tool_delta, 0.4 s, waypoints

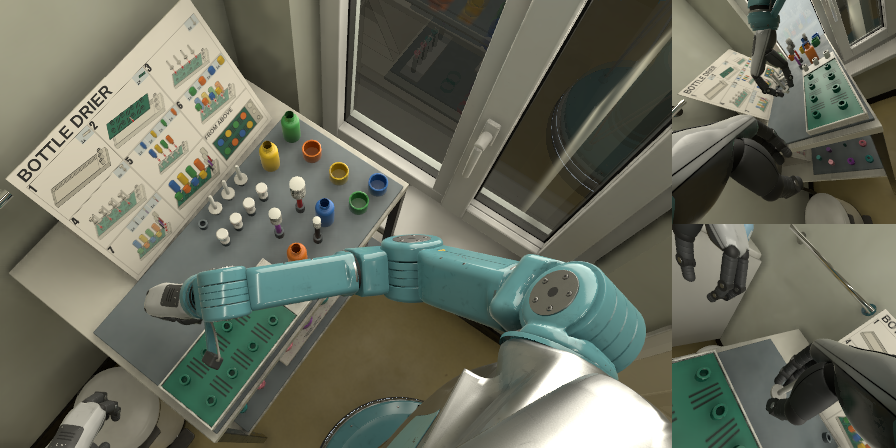R -249 952 200, 0 100 0, -97 0 24, 20, tips 15 27 124, 21 62 126, 4 62 125. L -348 952 20, 0 100 0, -11 0 -99, 30, tips 15 -24 125, 21 -69 126, 4 -69 125. Base. Camera 1035, 1 93 36, 100 -1 0

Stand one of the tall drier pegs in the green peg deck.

R583481502500500502486t500502499i501498499m500499500 L500500500500500500501t500500500i500500500m500500500
